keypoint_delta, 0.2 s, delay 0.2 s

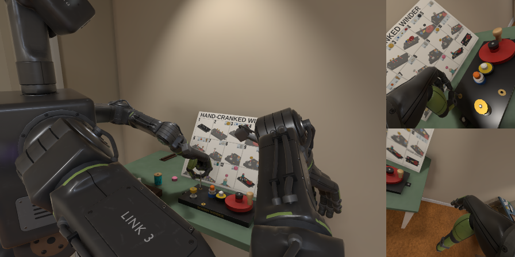R 214 296 439, -1 100 0, 84 1 54, 96, tips 15 -12 123, 21 106 124, 4 106 125, -13 107 122, -28 104 102. L 26 405 845, 7 100 5, -89 9 -44, 0, tips 19 -37 106, 20 -52 108, 7 -45 63, -10 -43 56, -22 -42 51. Base. Camera 1264, 0 24 97, 100 1 0

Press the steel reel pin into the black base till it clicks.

R500500500t500500500i500500500r500500500l500500500 L500506500499501500499501500t502487493i502512492m500500500r500500500l500500500 B500500500
